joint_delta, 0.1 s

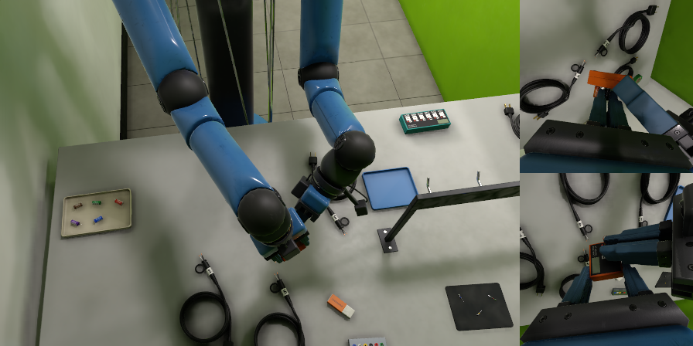R joints -25 48 56 16 -100 5, 626 102 161, -5 28 -96, -39 88 27, 54. L joints 2 15 105 34 -93 -115, 584 104 155, 36 -55 -75, 70 -36 61, 9. Torso joints 699. Base. Camera 906 10 991, -48 5 -87, 9 100 1

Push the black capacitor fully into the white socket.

R501502497500495499490 L498497506497500504491 B500500500
